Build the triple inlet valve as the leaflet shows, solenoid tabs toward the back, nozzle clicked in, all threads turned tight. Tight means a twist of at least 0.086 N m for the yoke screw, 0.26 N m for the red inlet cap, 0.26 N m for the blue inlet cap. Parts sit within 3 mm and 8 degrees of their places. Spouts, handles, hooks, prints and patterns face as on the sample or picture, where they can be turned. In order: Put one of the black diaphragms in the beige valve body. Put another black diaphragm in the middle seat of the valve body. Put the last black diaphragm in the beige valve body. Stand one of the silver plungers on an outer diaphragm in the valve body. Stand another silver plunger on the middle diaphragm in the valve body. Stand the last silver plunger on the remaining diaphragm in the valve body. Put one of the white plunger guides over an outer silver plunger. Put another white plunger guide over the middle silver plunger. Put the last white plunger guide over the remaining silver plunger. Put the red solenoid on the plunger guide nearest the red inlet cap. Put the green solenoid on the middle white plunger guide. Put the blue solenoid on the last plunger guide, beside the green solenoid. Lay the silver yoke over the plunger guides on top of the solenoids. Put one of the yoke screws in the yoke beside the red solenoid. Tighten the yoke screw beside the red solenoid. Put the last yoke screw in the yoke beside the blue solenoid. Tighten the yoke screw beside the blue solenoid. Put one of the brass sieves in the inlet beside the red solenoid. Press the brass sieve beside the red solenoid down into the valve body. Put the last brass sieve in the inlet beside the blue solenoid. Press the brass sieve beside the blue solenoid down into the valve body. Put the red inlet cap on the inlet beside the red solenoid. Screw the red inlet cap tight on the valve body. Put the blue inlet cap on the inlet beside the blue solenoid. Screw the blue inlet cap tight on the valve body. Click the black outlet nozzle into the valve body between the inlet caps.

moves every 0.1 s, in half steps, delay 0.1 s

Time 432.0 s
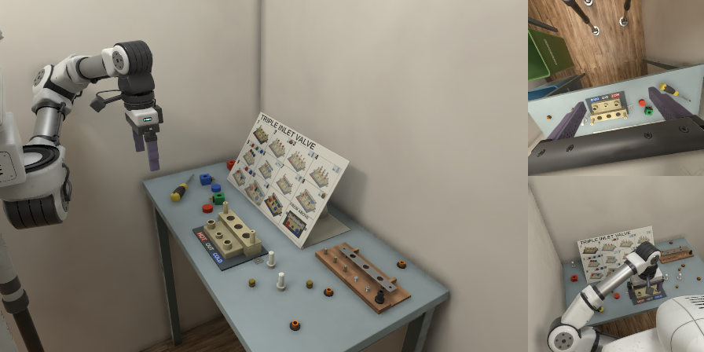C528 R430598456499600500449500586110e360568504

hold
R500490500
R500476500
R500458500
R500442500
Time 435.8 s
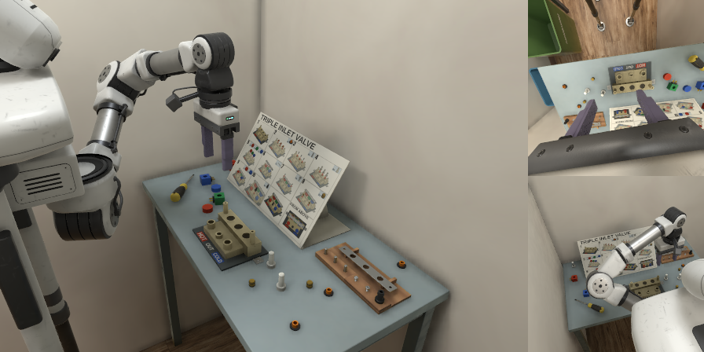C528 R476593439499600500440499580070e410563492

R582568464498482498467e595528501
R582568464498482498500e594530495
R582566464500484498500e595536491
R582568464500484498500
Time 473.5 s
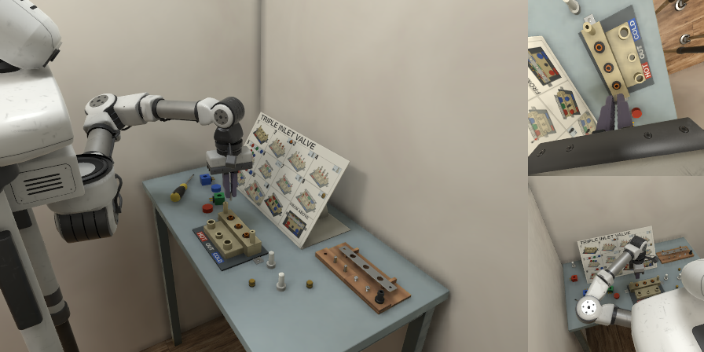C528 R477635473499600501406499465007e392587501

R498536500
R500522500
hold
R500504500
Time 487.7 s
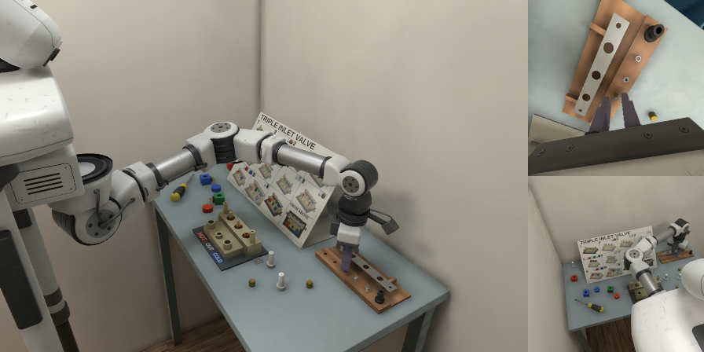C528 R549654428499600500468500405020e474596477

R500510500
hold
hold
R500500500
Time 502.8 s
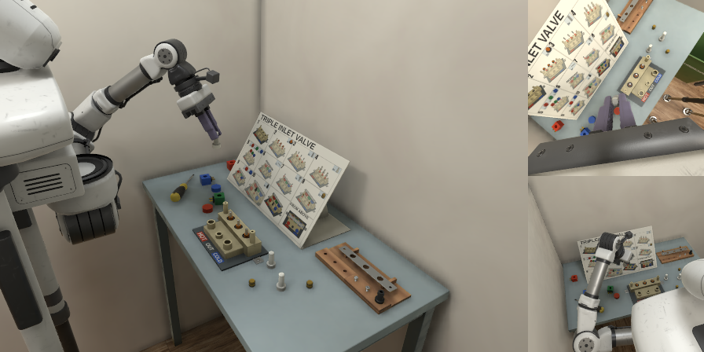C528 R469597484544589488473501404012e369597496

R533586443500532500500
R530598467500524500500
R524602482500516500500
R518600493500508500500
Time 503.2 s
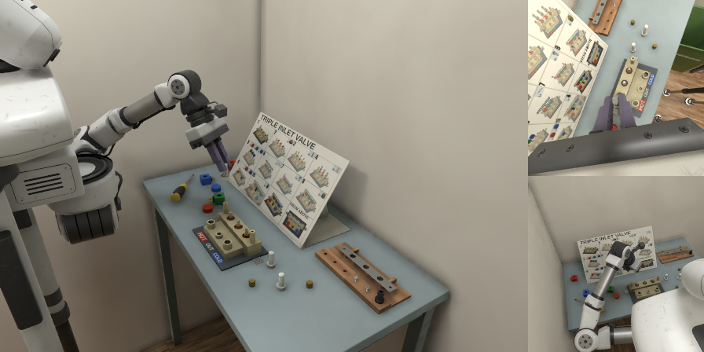C528 R475616473541589479454501411012e375609499

R510590500500504500500
R504574501
R502558500
R502538500
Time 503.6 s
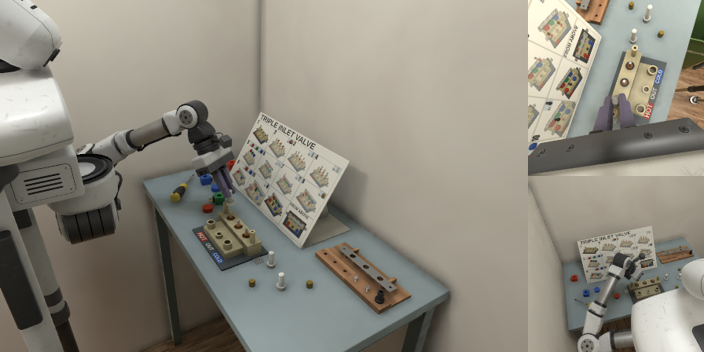C528 R477634473540589478451500413012e374621498

R500522502
R500510502
hold
R500500500
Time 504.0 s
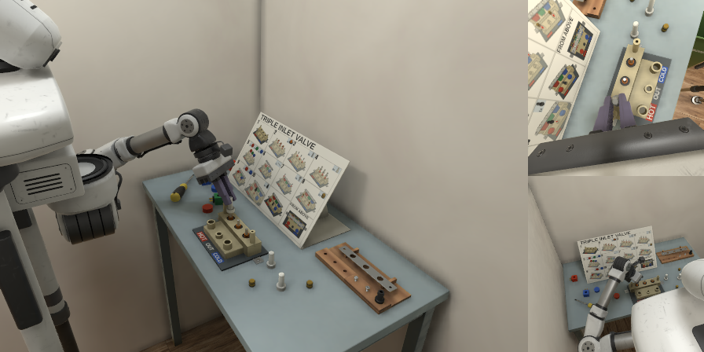C528 R477638473540589478451500413012e373625497

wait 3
R500502500
hold
R500506500
R500508500
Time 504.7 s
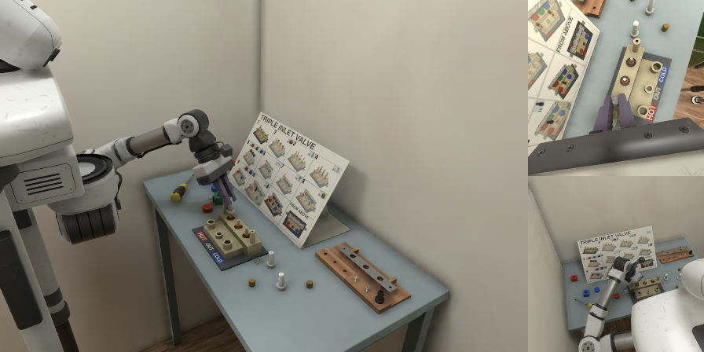C528 R477639473540589478451500413012e373625497

R498510500
R498512500
R500512500
R502510500
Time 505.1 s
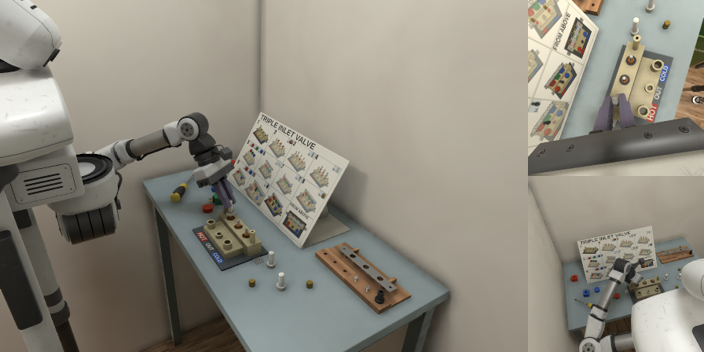C528 R477641473540589478451500413012e372627496

R500510500
R500512500
R500512500
R500510500
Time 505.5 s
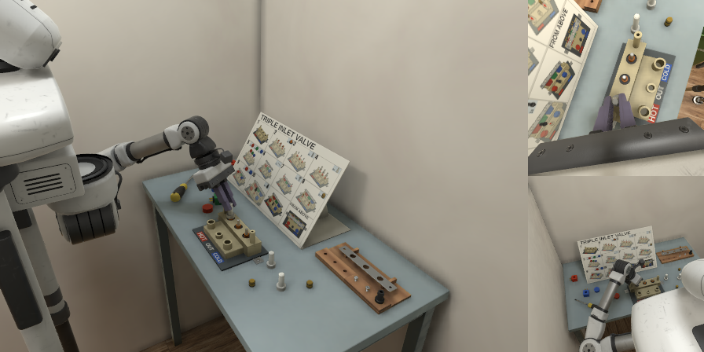C528 R477643473540589478451500413012e372628496

R500508500
R500506500
R500504500
hold
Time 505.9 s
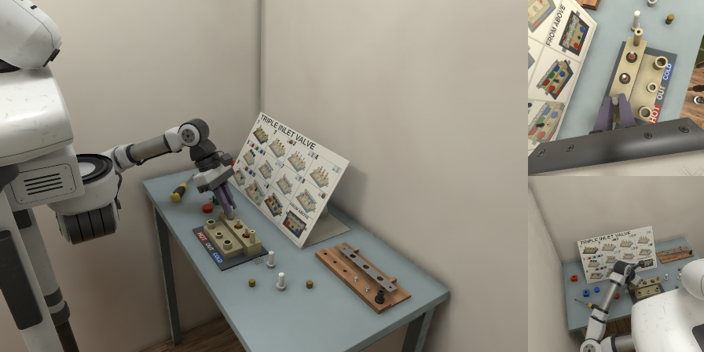C528 R477645473540589478451500413012e372629495

hold
hold
R500502500500500500514
hold
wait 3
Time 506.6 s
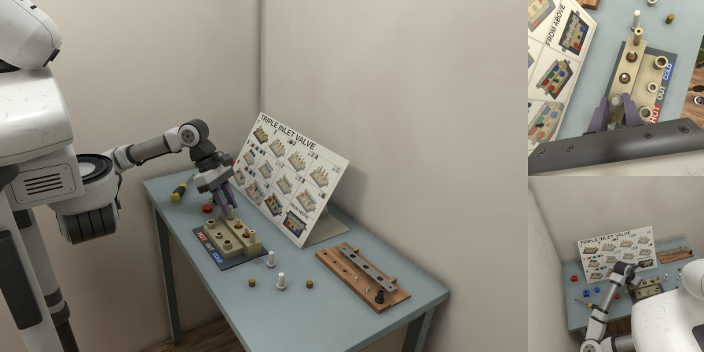C528 R477645473540589478451500413026e371630495

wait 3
R495490503
R491480504
R489466504502500500500
R494458497504500503500
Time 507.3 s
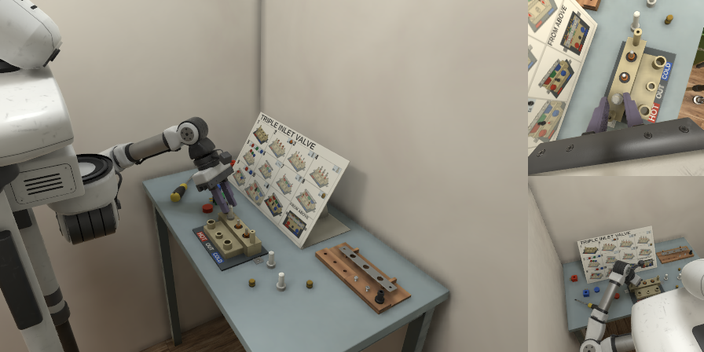C528 R476643473540589478451500413026e371628495

R513462476504500509500
R533474453507500516500
R551484434511500520500e604418541
R558492425512500523500e628416536
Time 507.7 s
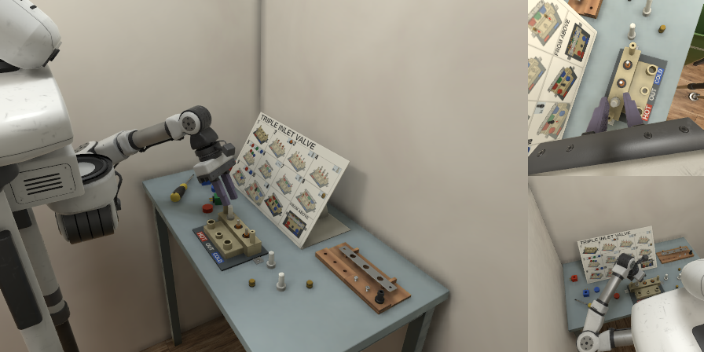C528 R479636469535592481451501413026e378618500

R561498420514500525500
R561502420514500525500
R561508420514500525500
R561514424512500523500
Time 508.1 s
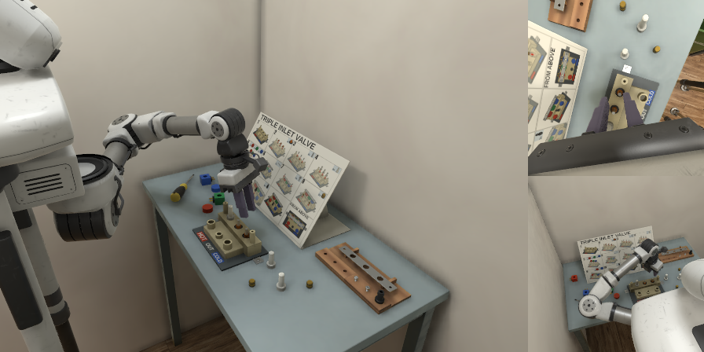C528 R491635452517598491451501413026e408599505

R553526432511500520500
R541536444509500516500
R525542464506500509500
R513542482503500505500
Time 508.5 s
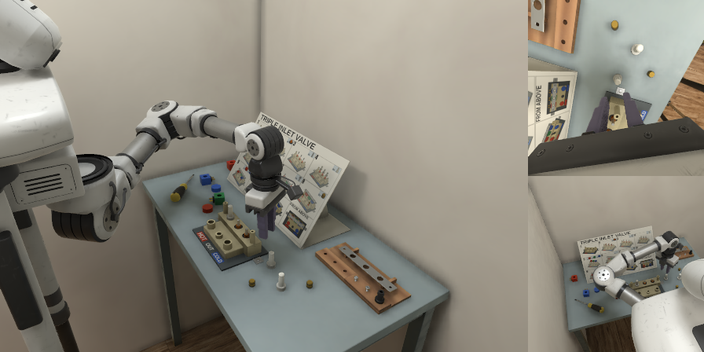C528 R503641437501600500451501413026e438589498

R505534495
R502522500
R500510500
hold
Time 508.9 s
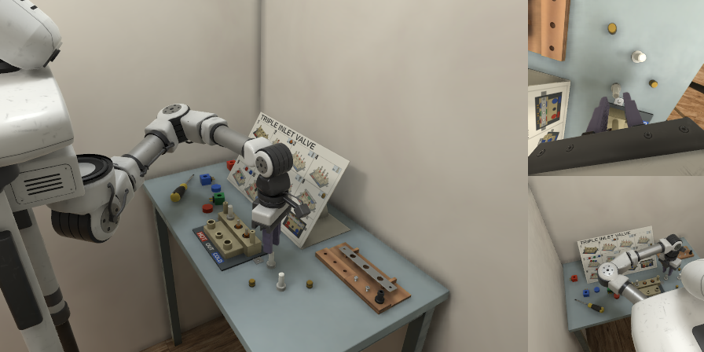C528 R505647436500600501451501413026e440591498

hold
hold
R500514500
R500528500
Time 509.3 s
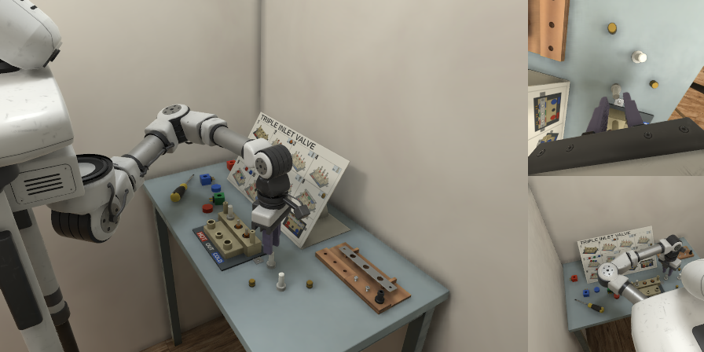C528 R505648436500600501451501413026e440591498

R500530500498500502500
R500524500
R500518500
R500514500e502514502
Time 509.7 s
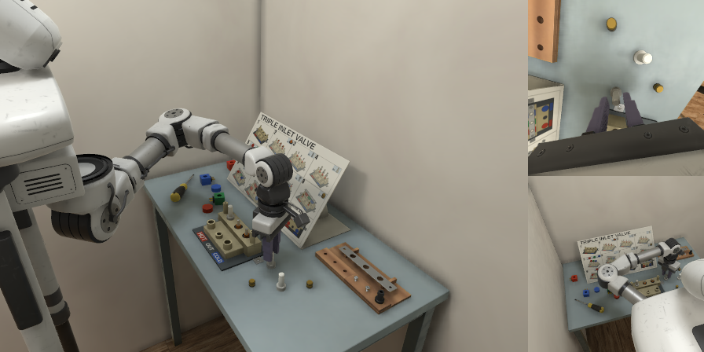C528 R504654436499600500451499413026e441595498

hold
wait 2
R500500500500500500482
hold
hold
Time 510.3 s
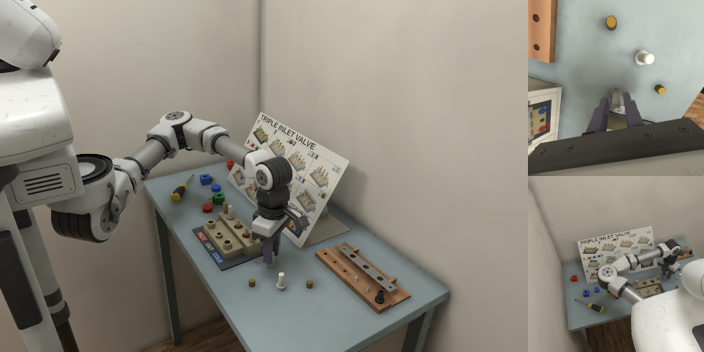C528 R504655436499600500451500413026e441596499

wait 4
R500500500500500500495
hold
hold
R500488500
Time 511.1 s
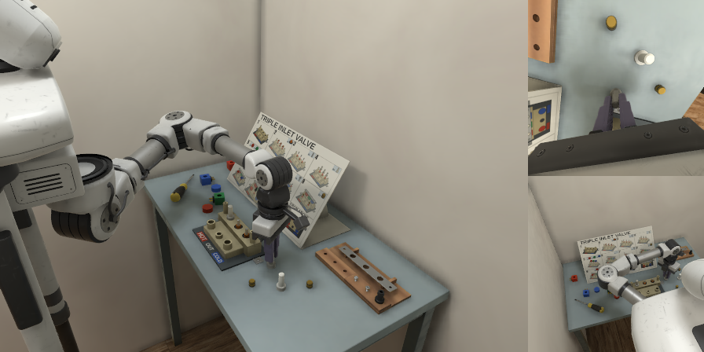C528 R504655436499600500451500413012e441596499

R501474504
R504458521
R502448543
R492442568
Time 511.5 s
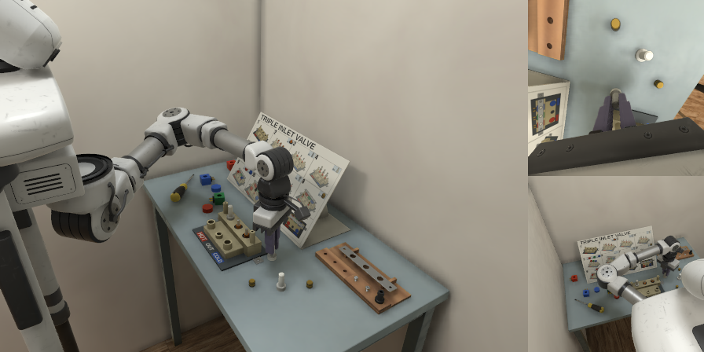C528 R505647440499600500451500413012e437593499

R475444581502500500500
R454452583
R435460576
R426472560
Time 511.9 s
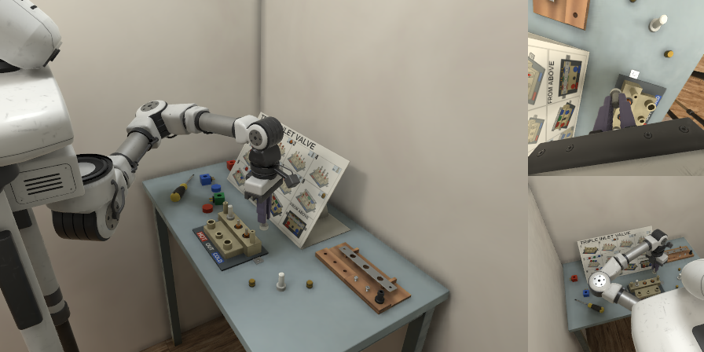C528 R496636457499600500451500413012e420590503

R427484542
R443502524
R461518513500500500500
R480522507
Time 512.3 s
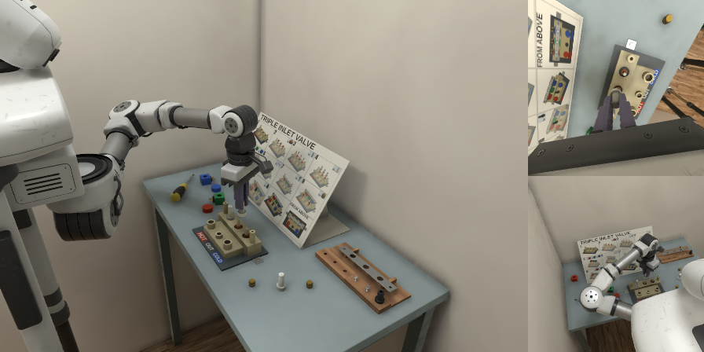C528 R484635463499600501451500413012e407591504

R494518501
R500512500
hold
hold
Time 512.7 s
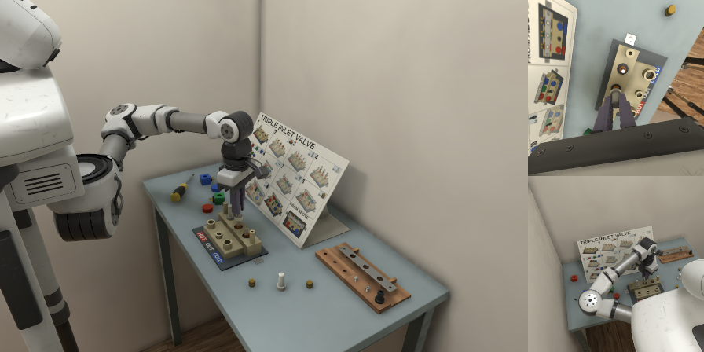C528 R483639463500600500451500413012e404593504

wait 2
R498502500
R498506500
R498508500
R500508500
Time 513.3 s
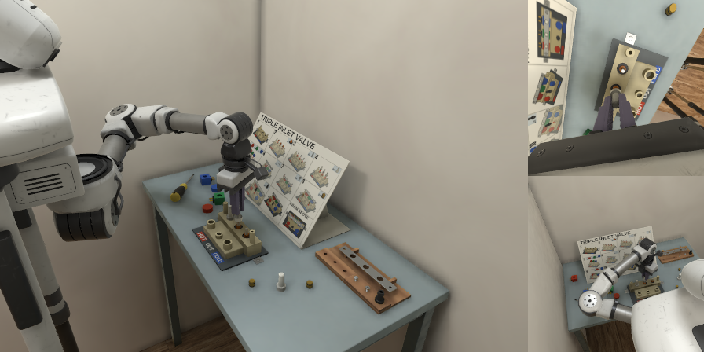C528 R482640463500600501451500413012e403594504

R500510500
R500510500
R500510500
R500508500
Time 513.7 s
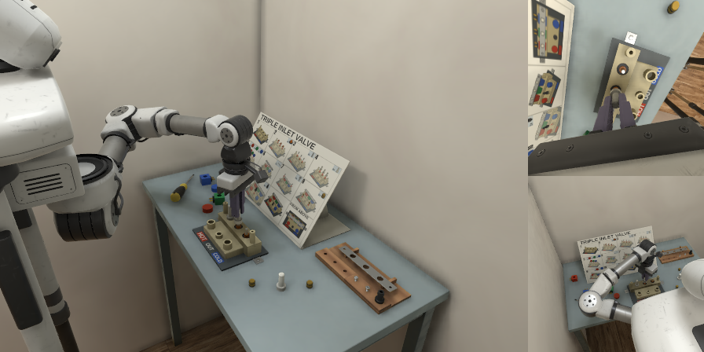C528 R482642463500600500451500413012e403595504

R500508500
R500510500
R500510500
R500508500
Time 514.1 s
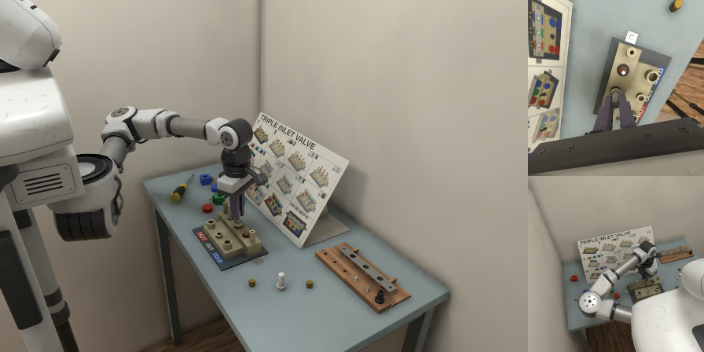C528 R482644463500600500451500413012e403595504

R500508500
R500508500
R500508500
R500506500
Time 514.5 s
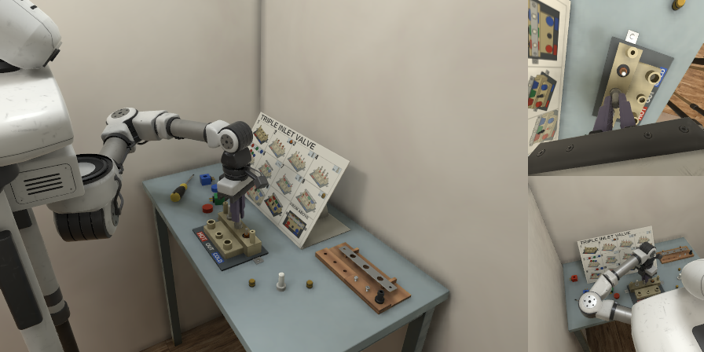C528 R482645463500600500451500413012e403596504

hold
hold
hold
R500500500500500500514
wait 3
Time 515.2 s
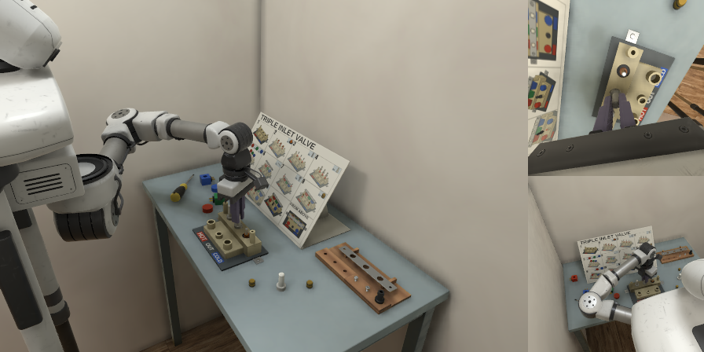C528 R482646463500600500451500413012e403597504

hold
hold
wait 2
R500490500
R500478500
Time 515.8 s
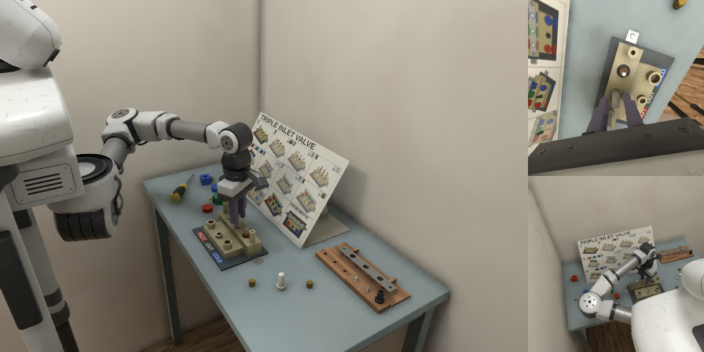C528 R482646463500600500451500413026e403597504

R503470496e506490499
R506470489e519488497
R518478469
R532488447
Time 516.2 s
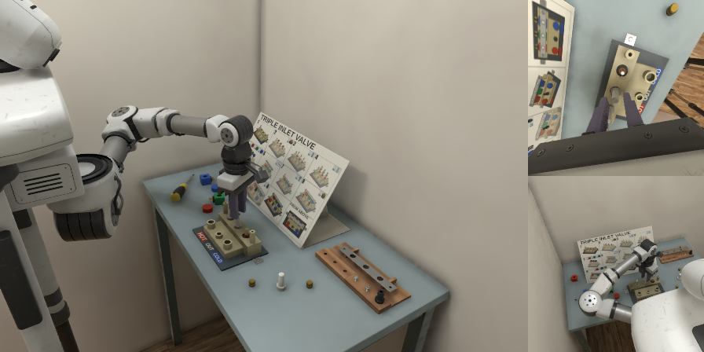C528 R483640462500600501451500413026e407593504

R544494427
R550498416
R553500408
R554502406
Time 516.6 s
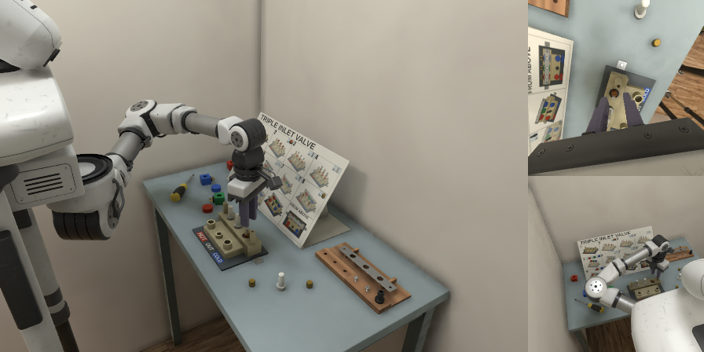C528 R492638448500600501451500413026e421589502

R554504406
R553506410500500500500
R548512417
R541520430e578506461
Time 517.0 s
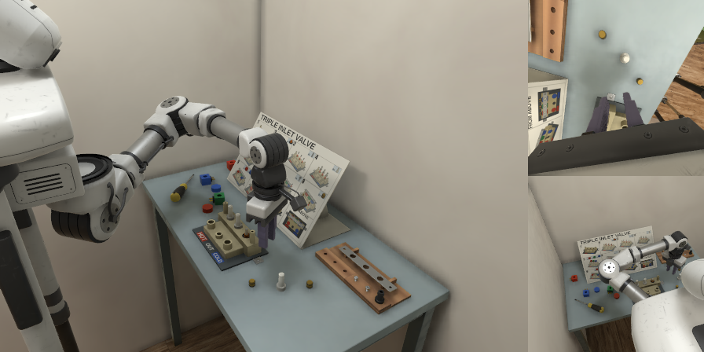C528 R503639428499600501451501413026e444585495

R529528450
R520534471
R508528487
R503520496
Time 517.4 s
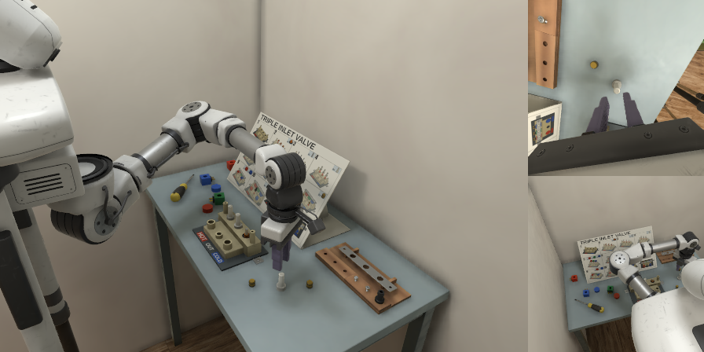C528 R510645417499600501451501413026e456587489

hold
hold
R500500500
hold
hold
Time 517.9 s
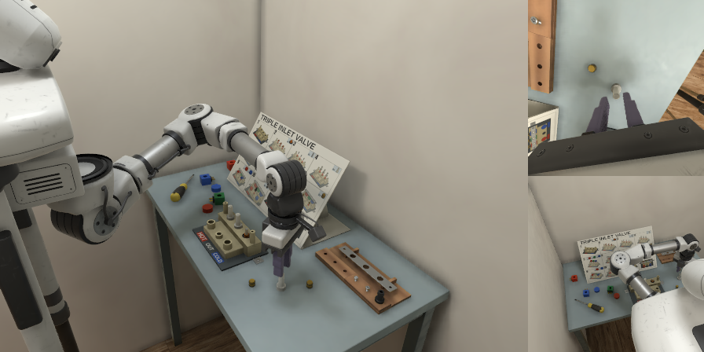C528 R510648417500600501451501413026e457588489

R500514500
R498528500
R498532500
R500526500
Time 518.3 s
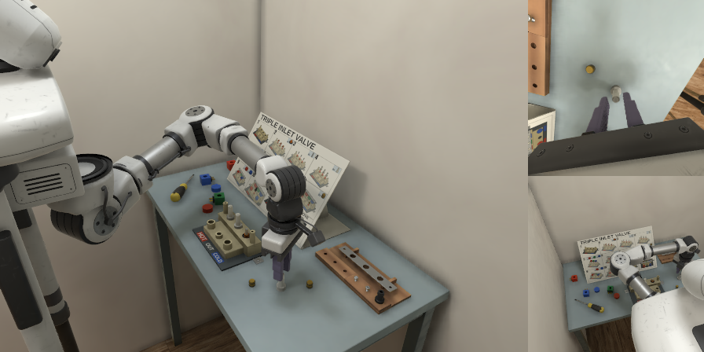C528 R510651417500600501451501413026e457589489

R500518500
R500512500
hold
R500502500
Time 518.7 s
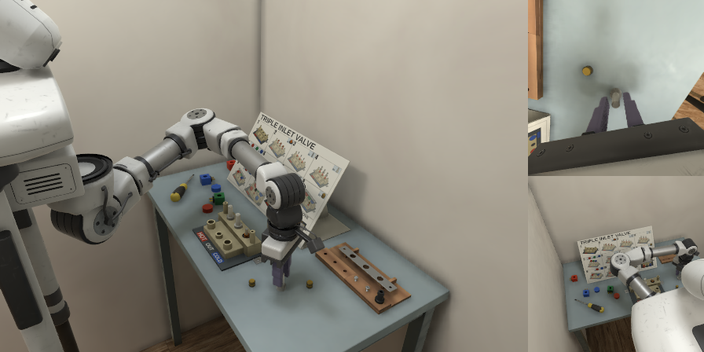C528 R510655417499600501451501413026e458591489

hold
hold
R500500500500500500482
hold
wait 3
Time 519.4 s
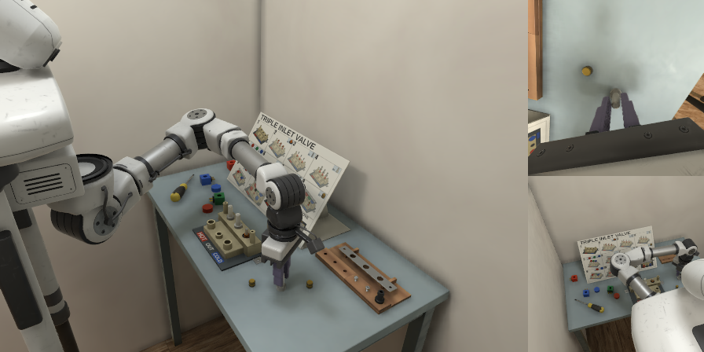C528 R510655417500600501451501413013e458591489

hold
hold
R500500500500500500495
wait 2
R500490500
R500478502
R497458508
R491440517
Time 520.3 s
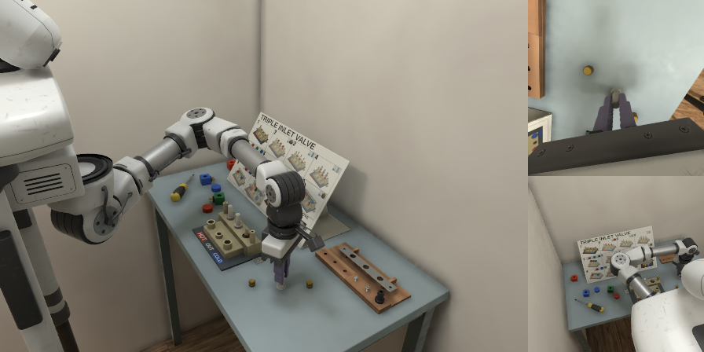C528 R510653417500600501451501413012e457590489

R477434536
R465438559500500502500
R456450575
R452462585
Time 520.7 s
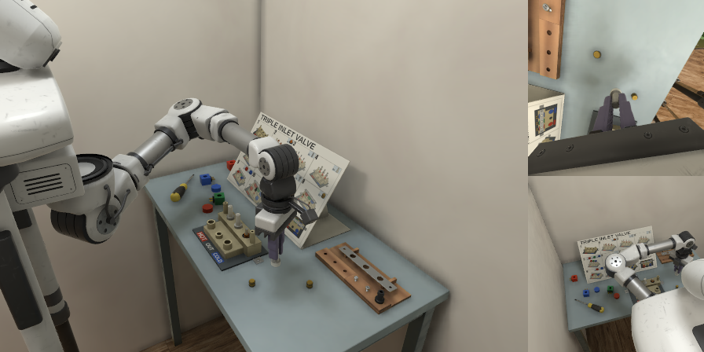C528 R504638426499600501451500413012e443584495

R451474589
R452482587
R455492579
R461502566e427524519
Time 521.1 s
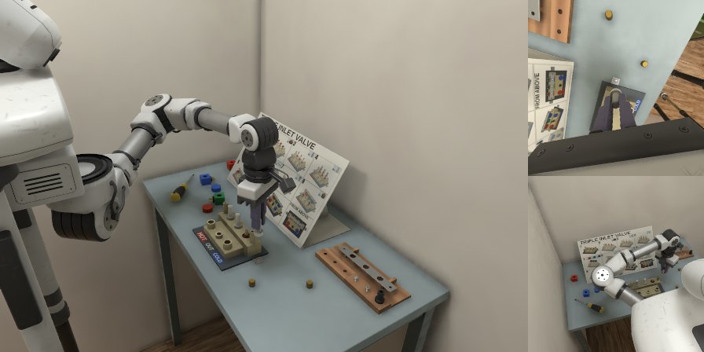C528 R495633442499600500451500413012e428585500

R473516548e451528513
R484526530
R492526513
R497520504
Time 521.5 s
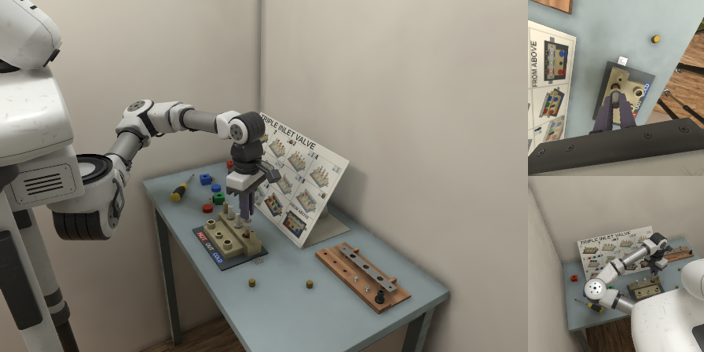C528 R489636453499600500451500413012e416591503

R500510500
hold
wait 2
R500502498
R502504498
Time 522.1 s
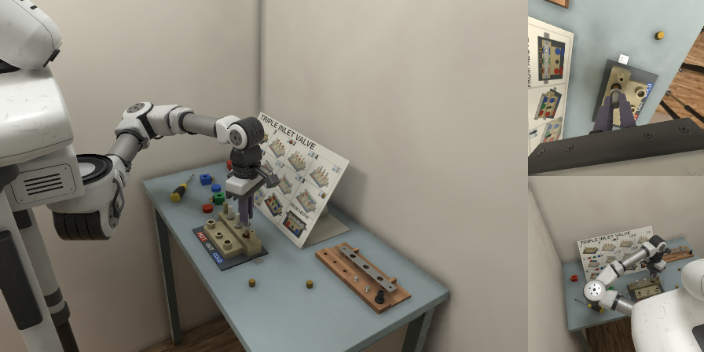C528 R488639454499600501451500413012e415592504

R502508498
R500510500
R500510500
R500508500
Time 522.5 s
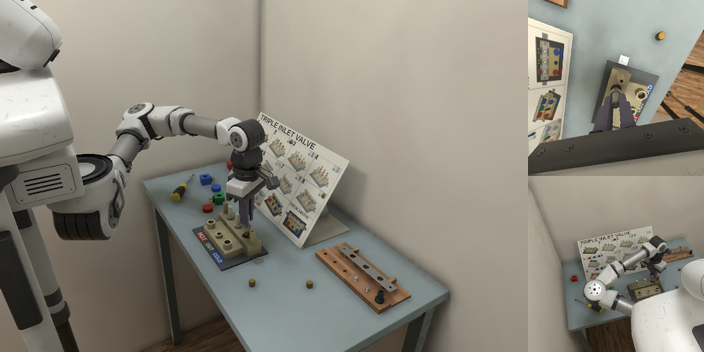C528 R489640453499600501451500413012e416593504

R500508500
R500510500
R500510500
R500510500
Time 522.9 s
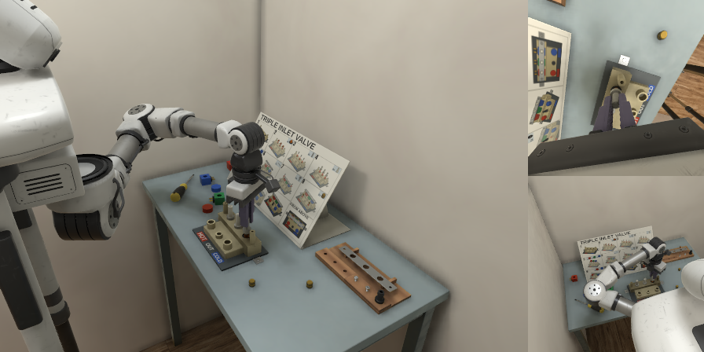C528 R489642453499600501451500413012e416594504

R498510500
R498510500
R500508500
R500508500
